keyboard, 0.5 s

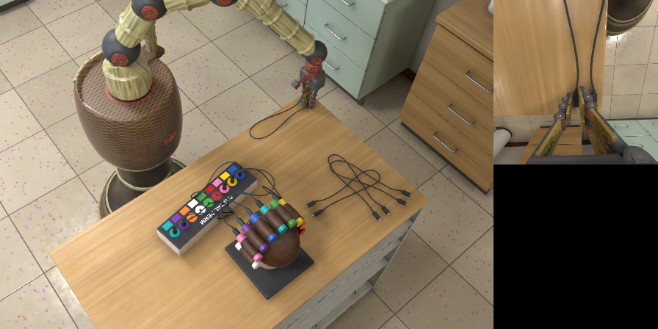R 281 1564 1338, 5 100 3, -62 0 78, 12. Base. Camera 2437, 2 83 56, 100 -2 0

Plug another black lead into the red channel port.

> a2 r21 s1 e1 x12
